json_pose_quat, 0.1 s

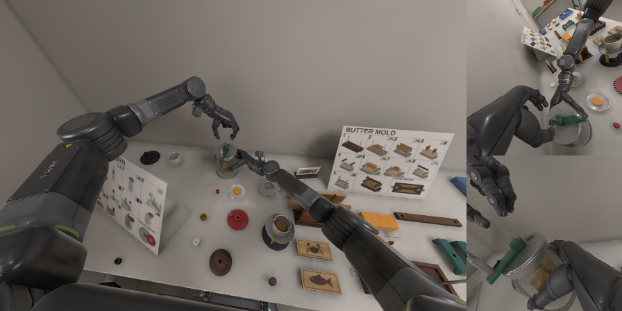R 575 96 84, -10 92 -37, 99 11 0, 96, tips 15 -8 124, 21 115 118, 4 114 121, -12 112 119, -28 107 99. L 583 107 234, 0 1 -100, -21 98 1, 42, tips 15 -18 124, 23 -75 125, 6 -75 125, -10 -40 66, -21 -39 60. Base. Head 7 46. Camera 75 10 652, 69 9 -72, 12 -99 0
{"right": {"position": [0.575, 0.096, 0.084], "rotation": [0.416, -0.552, -0.618, -0.374], "gripper": 0.096, "thumb": [0.015, -0.008, 0.124], "index": [0.021, 0.115, 0.118], "middle": [0.004, 0.114, 0.121], "ring": [-0.012, 0.112, 0.119], "little": [-0.028, 0.107, 0.099]}, "left": {"position": [0.583, 0.107, 0.234], "rotation": [0.001, 0.106, -0.994, -0.005], "gripper": 0.042, "thumb": [0.015, -0.018, 0.124], "index": [0.023, -0.075, 0.125], "middle": [0.006, -0.075, 0.125], "ring": [-0.010, -0.040, 0.066], "little": [-0.021, -0.039, 0.060]}, "base": [0.000, 0.000, 0.000], "head": [0.124, 0.799]}

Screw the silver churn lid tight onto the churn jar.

{"right": {"gripper": 0.092, "thumb": [0.013, 0.043, 0.123], "index": [0.021, 0.089, 0.125], "middle": [0.004, 0.093, 0.125], "ring": [-0.011, 0.101, 0.122], "little": [-0.028, 0.107, 0.100]}, "left": {"position": [0.582, 0.108, 0.234], "rotation": [0.002, 0.304, -0.953, 0.001], "thumb": [0.015, -0.017, 0.124], "index": [0.023, -0.076, 0.125], "little": [-0.021, -0.039, 0.059]}, "head": [0.124, 0.796]}
